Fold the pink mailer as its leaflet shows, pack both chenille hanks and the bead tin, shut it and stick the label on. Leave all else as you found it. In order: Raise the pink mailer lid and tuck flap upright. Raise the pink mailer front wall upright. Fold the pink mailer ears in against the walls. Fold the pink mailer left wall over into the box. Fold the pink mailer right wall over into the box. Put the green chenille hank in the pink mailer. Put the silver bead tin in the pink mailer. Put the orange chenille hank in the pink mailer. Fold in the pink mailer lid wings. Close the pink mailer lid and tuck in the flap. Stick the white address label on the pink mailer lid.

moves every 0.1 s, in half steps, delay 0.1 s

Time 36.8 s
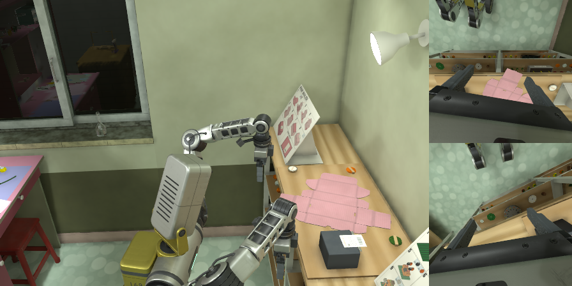C530 R548750479500600500521500598110e502708425 L543732581500600500521500598110e477702597

hold
R500496500 L500496500
R500484500e500484500 L500484500e500484500
R500466500e500466500 L500468500e500466500
R500454500e500456500 L500454500e500456500
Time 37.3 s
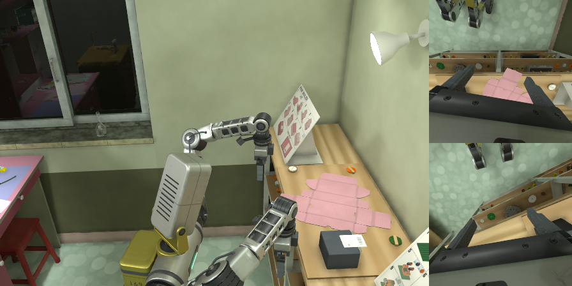C530 R548748479500600500521500598110e502707425 L543729581500600500521500598110e477700597

R500446500e498454504 L500446500e502454496
R500452500e500456503 L500450500e502456496
R498458501e500458500 L500458500e500458500
R500460500e502458499 L500460500e500458500
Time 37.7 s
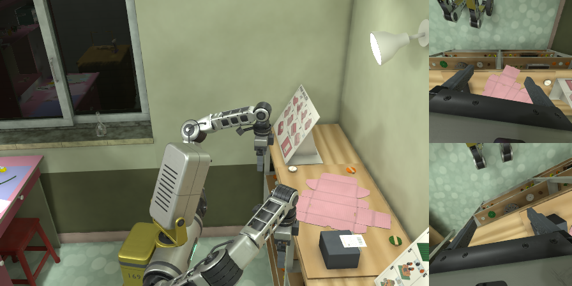C530 R548737479500600500521500598110e502697425 L542718581500600500521500598110e477691596

R500458500e500458500 L500458500e500458500
R500460500e500460500 L500460500e498460501
R500466500e502460499 L500466500e500462503
R500476500e502464496 L500476500e497466505
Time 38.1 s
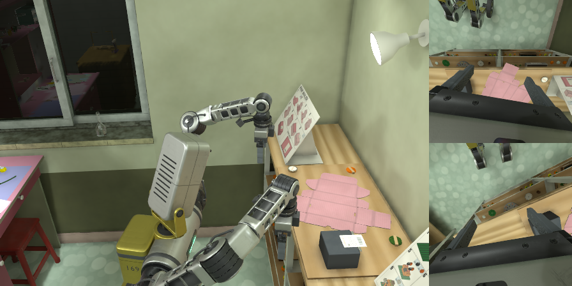C530 R548729479500600500521500598110e502688425 L542710581500600500521500598110e477681596

hold
hold
hold
hold
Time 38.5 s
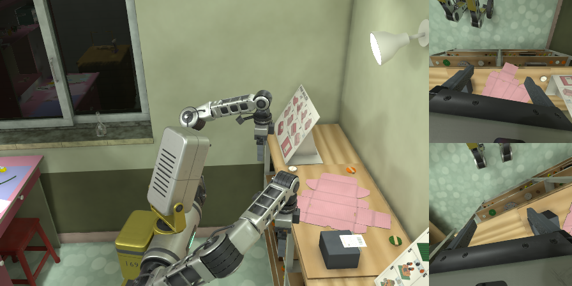C530 R548726479500600500521500598110e502684425 L543708581500600500521500598110e476677597

hold
hold
B500500504
B500500510
B500500517
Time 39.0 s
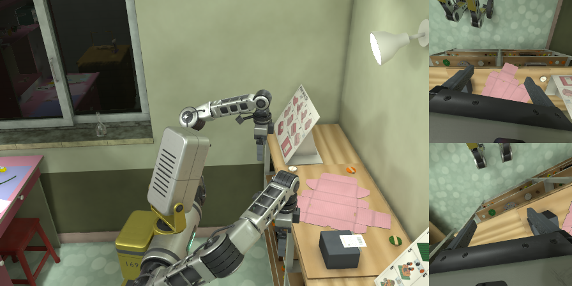C530 R548726479500600500520500598110e502684425 L542707582500600500520500598110e476677597

B500500523
L498500501 B500500530
B500500536
R500500503 B500500542
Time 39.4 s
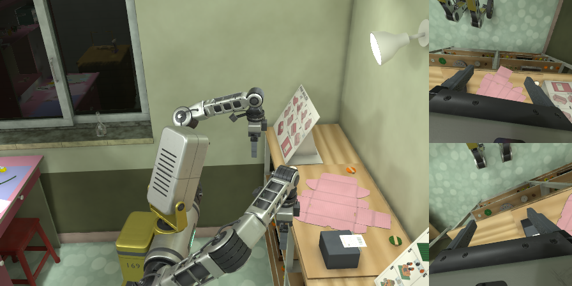C530 R550726487500600500513500599110e507684429 L535707589500600500513500599110e469677599

B500500548
B500500553
L498500501 B500500558
B500500563
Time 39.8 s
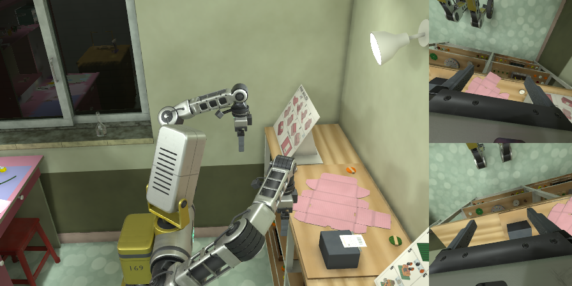C530 R550726502500600500498500600110e516684438 L521708600500600500498500600110e455677601

B500500567
B500500571
B500500575
B500500578
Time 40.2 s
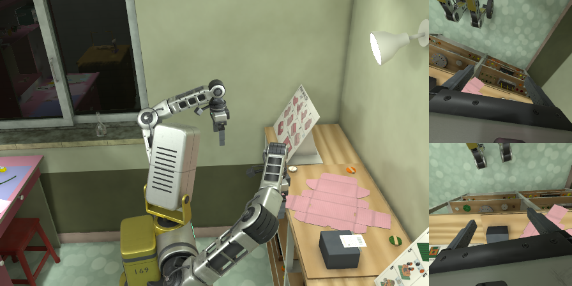C530 R547726523500600500477500597110e527684452 L498708613500600500477500597110e434677600

B500500580
B500500582
B500500584
R498498501 B500500585
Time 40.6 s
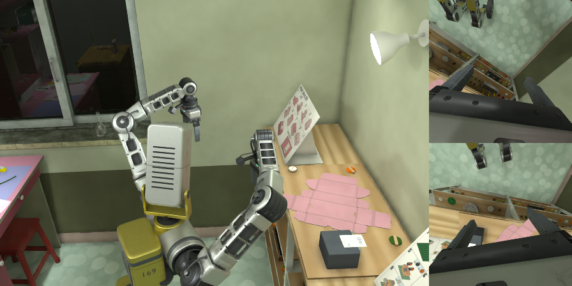C530 R538726546500600500454500589110e536684472 L469708621500600500454500589110e410677593

B500500585
B500500585
B500500585
B500500583
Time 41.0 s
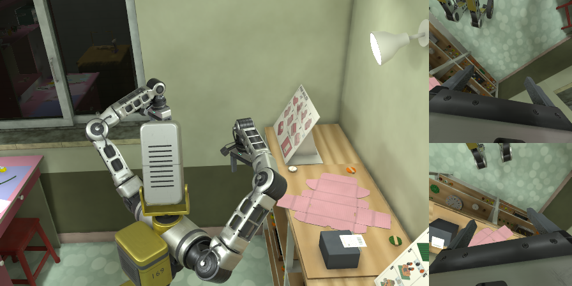C530 R523726567500600500433500574110e539684495 L436708622500600500433500574110e387677580

B500500581
B500500580
B500500577
B500500574
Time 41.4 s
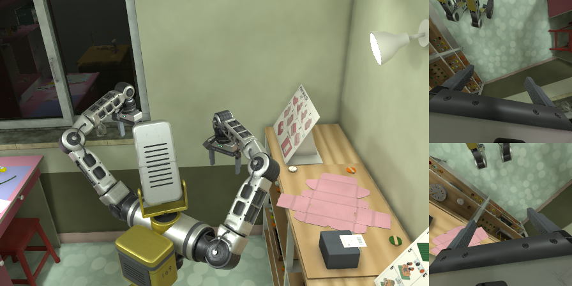C530 R504726583500600500417500556110e537684517 L407708615500600500417500556110e369677562

B500500570
B500500566
B500500561
R503500500 B500500557
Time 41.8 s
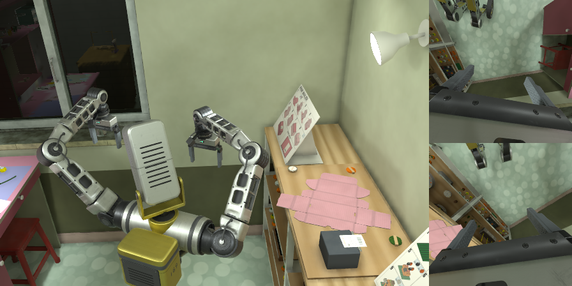C530 R485726592500600500407500537110e531684536 L383708604500600500407500538110e357677544

B500500552
B500500546
B500500540
L501500502 B500500534
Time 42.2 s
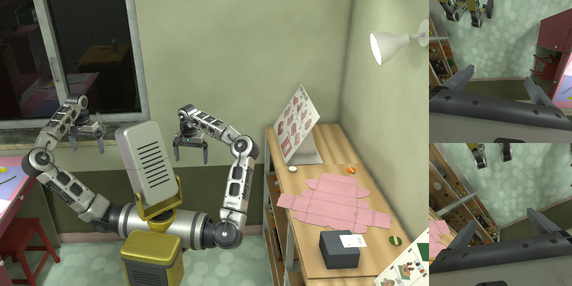C530 R471726597500600500403500523110e524684548 L368708593500600500403500523110e351677528

B500500528
B500500521
B500500515
R502500499 L501500502 B500500508
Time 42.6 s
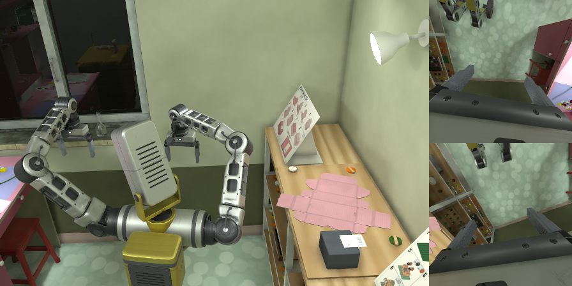C530 R463726598500600500401500515110e519684554 L361708586500600500401500515110e349677520

B502500503
B509500500
B519500500
R501502504 B530500500
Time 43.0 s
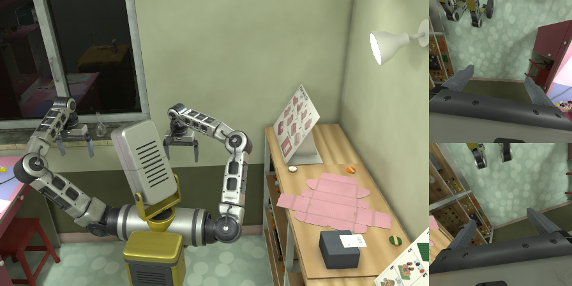C530 R462726600500600500401500514110e519684557 L361707587500600501401500515110e349677520

B540500501
B549500501
B556500501
B561500501
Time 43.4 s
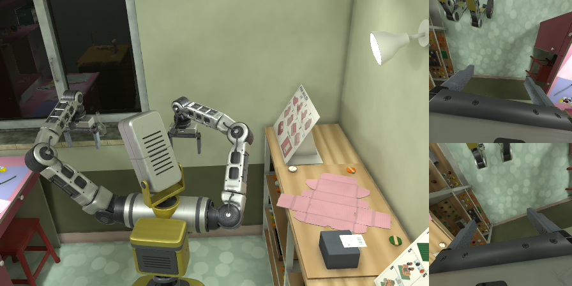C530 R465726618500600500401500514110e521684573 L363707606500600500401500514110e351677536

B565500501
B567500501
B568500501
B566500501
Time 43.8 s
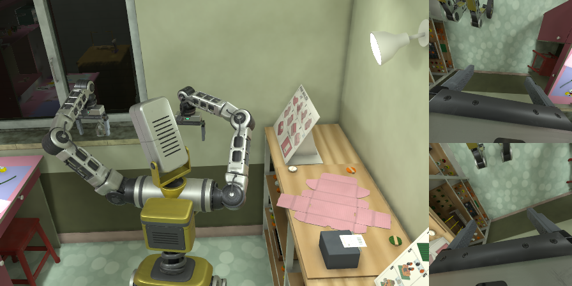C530 R469726647500600500401500514110e525684601 L367708634500600500401500514110e355677563

B563500501
B558500501
B551500501
B543500501
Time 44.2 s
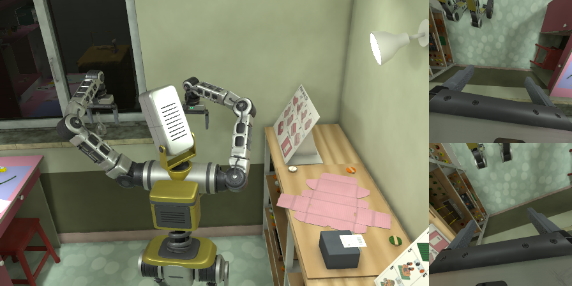C530 R472726673500600500401500514110e529684628 L371708660500600500401500514110e359677590

L500498497 B535500501
B525500500
B514500500
B505500499
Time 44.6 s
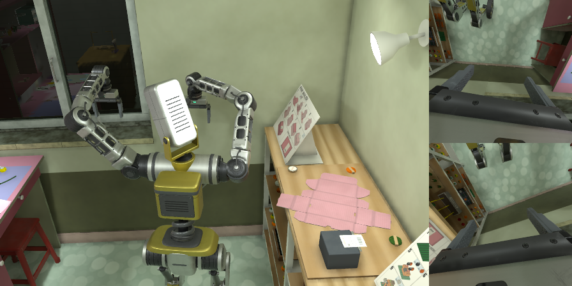C530 R474726687500600500401500514110e531684644 L372708674500600500401500514110e361677606

B500500495
B499500488
B500500481
B500500473
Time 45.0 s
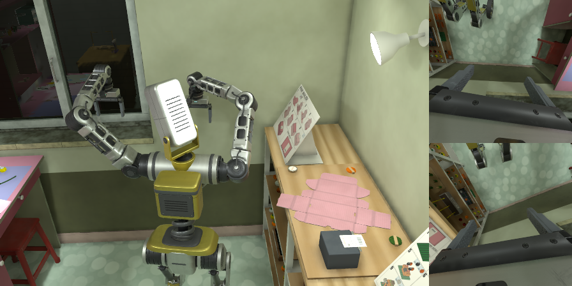C530 R476726687500600500401500516110e532684644 L374707676500600500401500516110e362677608

B500500466
R502500499 B500500460
L501500502 B501500454
B501500448
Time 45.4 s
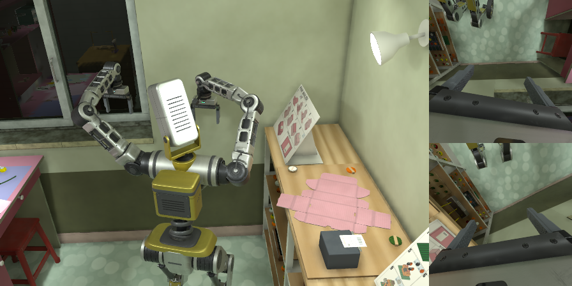C530 R487726684500600500404500526110e537684637 L384707684500600500404500526110e364677618

B500500443
B500500438
R502500499 B500500433
L501500502 B500500428
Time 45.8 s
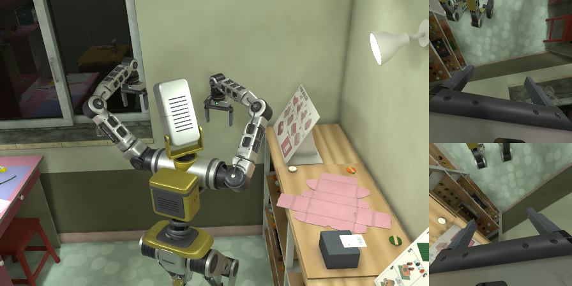C530 R504726679500600500410500543110e545684623 L403707697500600500410500543110e371677634

B500500424
B500500422
B500500420
B500500418
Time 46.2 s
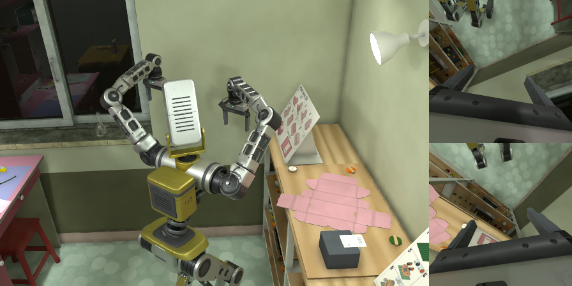C530 R524726667500600500422500563110e551684604 L430707708500600500422500563110e384677654

B500500416
L502500499 B500500415
B500500415
B500500416
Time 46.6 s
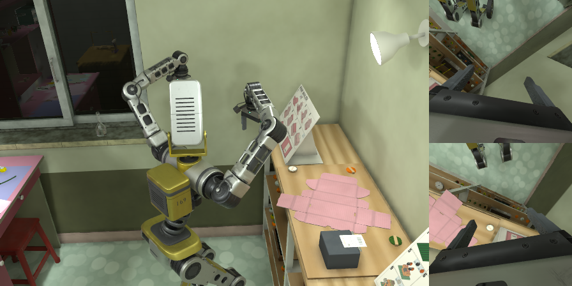C530 R542726648500600500440500580110e552684581 L462707712500600500440500580110e403677671

B500500418
B500500419
B500500421
B500500424
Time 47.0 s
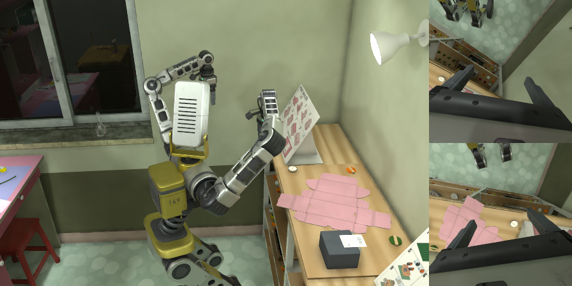C530 R555726627500600500462500592110e548684559 L492707708500600500462500592110e426677683

B500500429
L498500501 B500500433
B500500437
B500500441
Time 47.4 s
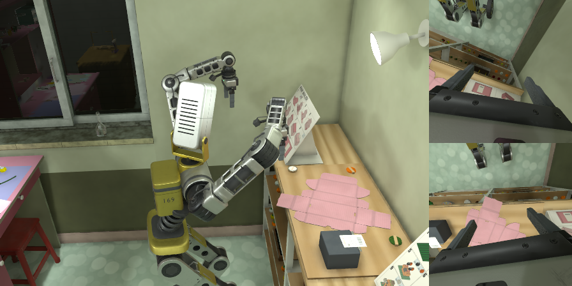C530 R561726606500600500482500598110e540684541 L517707699500600500482500598110e448677688

B500500447
B500500453
L498500501 B500500460
B500500466
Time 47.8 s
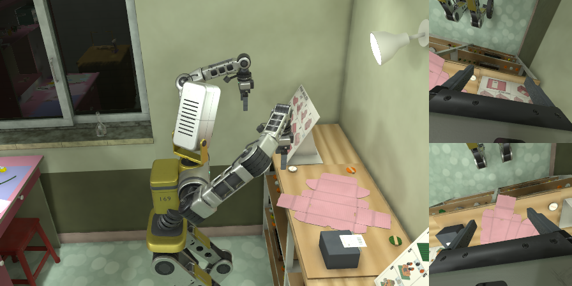C530 R563726591500600500498500600110e531684529 L534707689500600500498500600110e464677690

R500500503 B500500473
B500500480
L498500501 B500500487
hold
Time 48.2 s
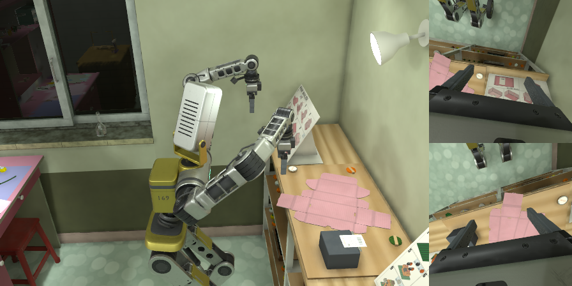C530 R563726584500600500505500600110e526684523 L541707684500600500505500600110e473677689

hold
hold
hold
hold
B499500503
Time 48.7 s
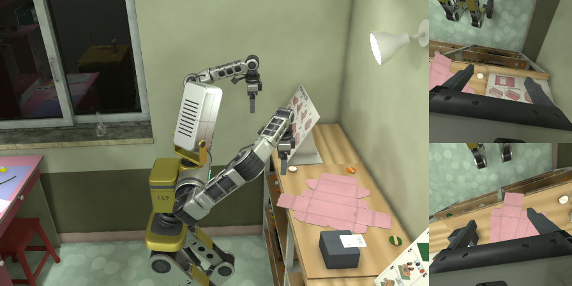C530 R563726583500600500506500600110e526684523 L541707683500600500506500600110e474677689

B493500514
B487500526
B485500529
B490500520
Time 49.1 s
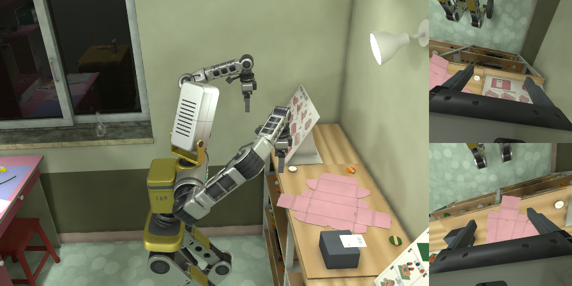C530 R559726589500600500500500600110e525684525 L533707688500600500501500600110e467677690

hold
hold
hold
hold
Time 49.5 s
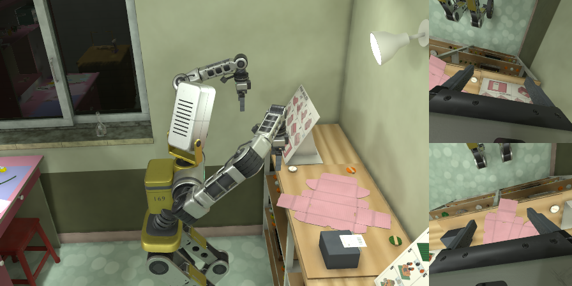C530 R558726591500600500498500600110e525684528 L529707689500600500498500600110e461677690

hold
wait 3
L503502503500500497500
L504506507499500493500
L505508512499500490500
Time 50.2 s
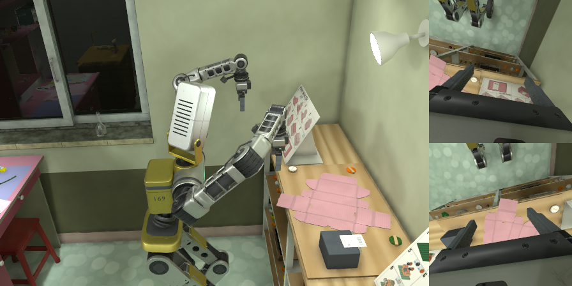C530 R558726591500600500498500600110e525684528 L529707689501600500498500600110e461677690

L508510512498500489500e485508508
L510512515498500486500e483510507
L513512518500500482500e478516511
L514516519498500480500e476520515
